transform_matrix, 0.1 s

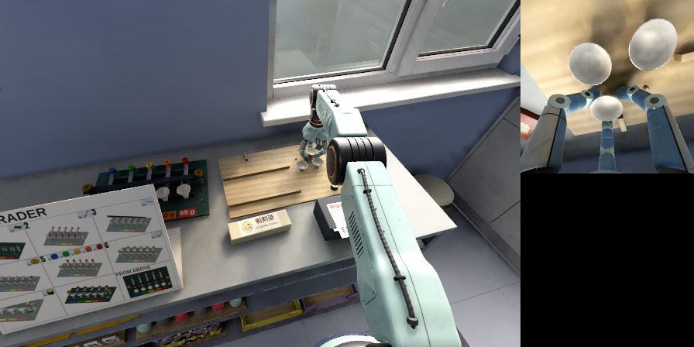R 684 -189 26, 0 -1 -100, 72 69 0, 31, tips 0 -22 147, 21 12 147, -21 12 147. Base. Head -15 48. Camera 45 190 704, 65 -17 -74, -26 -97 0
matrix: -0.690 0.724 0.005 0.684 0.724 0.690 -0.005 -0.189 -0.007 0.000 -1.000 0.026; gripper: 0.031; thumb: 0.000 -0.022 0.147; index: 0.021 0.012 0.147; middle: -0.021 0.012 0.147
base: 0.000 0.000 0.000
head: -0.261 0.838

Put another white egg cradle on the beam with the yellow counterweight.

matrix: -0.690 0.724 0.005 0.685 0.724 0.690 -0.005 -0.189 -0.008 0.000 -1.000 0.025; gripper: 0.017; thumb: 0.000 -0.016 0.146; index: 0.015 0.009 0.146; middle: -0.015 0.009 0.146
